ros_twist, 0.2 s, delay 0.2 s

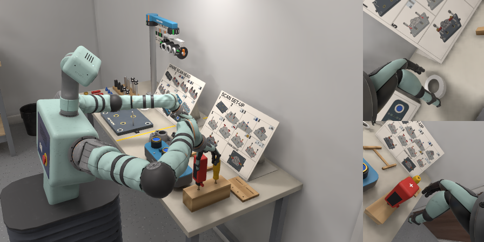R 463 -301 1018, 0 0 -100, 100 9 0, 62, tips 13 2 105, 17 76 105, 3 76 106. L 703 242 845, 0 0 -100, -97 26 0, 76, tips 13 6 105, 17 -81 107, 4 -84 105. Base. Camera -151 -1180 1746, 44 77 -46, 87 -49 1

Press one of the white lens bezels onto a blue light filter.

right_twist: {linear: {x: 0.000, y: 0.000, z: 0.000}, angular: {x: 0.00, y: 0.00, z: 0.00}}
right_gripper: {position: 0.062}
right_thumb: {thumb_x: 0.000, thumb_y: 0.000, thumb_z: 0.000}
right_index: {index_x: 0.000, index_y: 0.000, index_z: 0.000}
right_middle: {middle_x: 0.000, middle_y: 0.000, middle_z: 0.000}
left_twist: {linear: {x: -0.004, y: 0.001, z: -0.039}, angular: {x: 0.00, y: 0.00, z: 0.00}}
left_gripper: {position: 0.076}
left_thumb: {thumb_x: 0.000, thumb_y: 0.000, thumb_z: 0.000}
left_index: {index_x: 0.000, index_y: 0.000, index_z: 0.000}
left_middle: {middle_x: 0.000, middle_y: 0.000, middle_z: 0.000}
cmd_vel: {linear: {x: 0.000, y: 0.000}, angular: {z: 0.00}}
